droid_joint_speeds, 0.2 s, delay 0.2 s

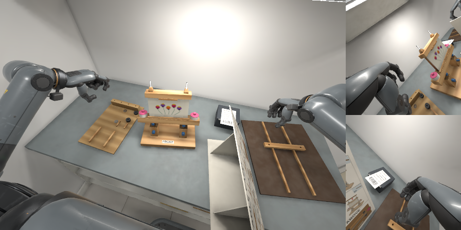R joints 32 65 -35 108 56 -64 32, 616 -270 214, -7 2 -100, 98 21 -6, 40, tips 16 19 123, 26 75 125, 6 75 125, -15 76 121. L joints -20 52 33 128 75 -66 -10, 470 431 298, 25 -8 -96, -91 32 -26, 19, tips 17 -21 108, 26 -71 109, 6 -43 74, -13 -40 67. Torso joints 692. Base. Head 17 49. Camera 125 23 684, 63 19 -75, 29 -96 0

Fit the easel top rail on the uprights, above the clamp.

[-0.23, -0.08, -0.04, -0.55, 0.05, 0.55, -0.47, 0.58, 0.000, 0.000, 0.000, 0.000, 0.000, 0.000, 0.000, 0.000, 0.000, 0.000, 0.000, 0.000, 0.00, 0.00, 0.00, 0.00, 0.00, 0.00, 0.00, 0.80, 0.000, 0.000, 0.000, 0.000, 0.000, 0.000, 0.000, 0.000, 0.000, 0.000, 0.000, 0.000, 0.000, 0.000, 0.000, 0.00, 0.00, 0.00]
